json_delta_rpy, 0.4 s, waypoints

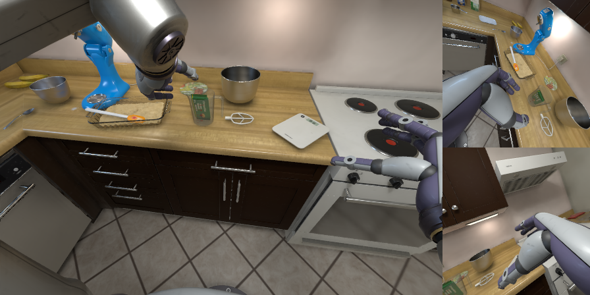R 345 -206 311, 79 51 -35, 62 -68 40, 106, tips 16 -12 136, 28 115 137, 6 116 138, -18 116 134. L 461 185 346, 78 -29 -56, -9 -93 35, 60, tips 17 -13 137, 26 -89 138, 6 -89 138, -15 -88 134. Camera 51 14 538, 71 12 -70, 17 -99 0

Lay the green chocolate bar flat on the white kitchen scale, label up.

{"right": {"position": {"x": 0.2, "y": -0.3, "z": -0.1}}, "left": {"position": {"x": 46.6, "y": 4.3, "z": -14.6}, "rotation": {"roll": 13.2, "pitch": 2.9, "yaw": -8.6}, "grip": 0.46, "thumb": {"thumb_x": 0.0, "thumb_y": -8.8, "thumb_z": -0.4}, "index": {"index_x": 0.0, "index_y": 4.0, "index_z": 0.0}, "middle": {"middle_x": 0.0, "middle_y": 3.0, "middle_z": 0.0}, "ring": {"ring_x": -0.2, "ring_y": 1.8, "ring_z": 0.0}}}
